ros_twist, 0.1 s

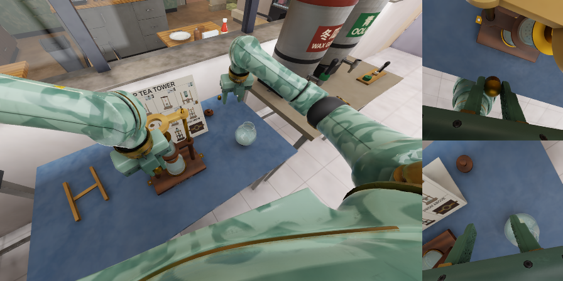R 563 -264 237, 19 -3 -98, -13 -99 1, 55. L 338 70 261, 1 0 -100, 32 -95 1, 25. Base. Camera 137 -23 634, 53 -18 -83, -33 -95 0

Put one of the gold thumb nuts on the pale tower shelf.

right_twist: {linear: {x: 0.000, y: 0.000, z: 0.000}, angular: {x: 0.00, y: 0.00, z: 0.00}}
right_gripper: {position: 0.055}
left_twist: {linear: {x: 0.073, y: 0.057, z: 0.208}, angular: {x: -0.02, y: -0.02, z: 0.65}}
left_gripper: {position: 0.000}
cmd_vel: {linear: {x: 0.000, y: 0.000}, angular: {z: 0.00}}
